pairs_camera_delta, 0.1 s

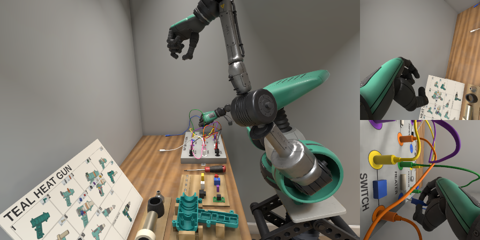R 153 43 1496, -41 51 75, -84 10 -53, 2, tips 18 34 106, 19 57 108, 7 45 65, -10 42 58, -21 41 53. L -4 -192 691, -31 95 9, 66 29 -69, 13, tips 17 -27 107, 17 -66 107, 6 -44 75, -10 -40 66, -21 -39 59. Base. Camera 536, -5 -96 -27

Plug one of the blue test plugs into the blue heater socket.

R: position x=-1 y=+2 z=-1 rotation rx=-0.1 ry=-0.1 rz=+0.1 grip=-2 thumb thumb_x=+0 thumb_y=+3 thumb_z=-1 index index_x=+1 index_y=-4 index_z=-2 ring ring_x=+0 ring_y=+0 ring_z=-1 little little_x=+0 little_y=+0 little_z=+0 | L: position x=+0 y=+0 z=+0 grip=-1 thumb thumb_x=+0 thumb_y=+0 thumb_z=+0 index index_x=+0 index_y=+0 index_z=+0 middle middle_x=-1 middle_y=+0 middle_z=+0 ring ring_x=+0 ring_y=+0 ring_z=+0 little little_x=+0 little_y=+0 little_z=+0
